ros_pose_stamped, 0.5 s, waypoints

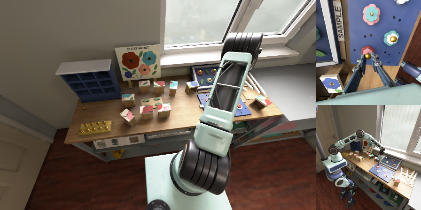R 498 -356 82, -4 10 -99, -94 -35 0, 19. Base. Head -8 54. Camera -7 125 740, 58 -8 -81, -14 -99 0
pose: {position: {x: 0.4985, y: -0.3556, z: 0.0817}, orientation: {x: -0.820, y: 0.570, z: 0.046, w: 0.030}}
gripper: {position: 0.0188}
base: {forward: 0.0000, left: 0.0000, turn_left: 0.000}
head: {pan: -0.136, tilt: 0.943}

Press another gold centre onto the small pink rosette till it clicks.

pose: {position: {x: 0.4986, y: -0.3547, z: 0.0757}, orientation: {x: -0.820, y: 0.570, z: 0.043, w: 0.029}}
gripper: {position: 0.0096}
base: {forward: 0.0000, left: 0.0003, turn_left: 0.000}
